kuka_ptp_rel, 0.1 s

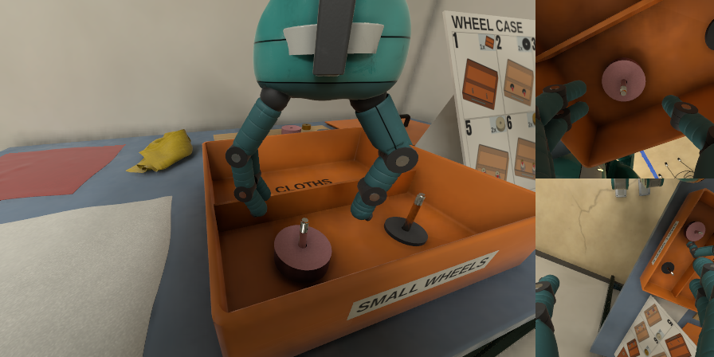R joints 112 52 -48 115 124 -110 8, 293 -83 343, 0 0 -100, 0 100 0, 126, tips 0 -75 146, 12 74 147, -12 74 147. L joints 87 63 -72 137 -90 85 38, 302 141 91, 1 0 -100, 57 -82 1, 74, tips 0 46 146, 12 -45 146, -12 -44 147. Torso joints 478. Base. Head 45 30. Camera 172 64 197, 61 61 -50, 71 -71 0

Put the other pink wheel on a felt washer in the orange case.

L: GRIP(74.5)
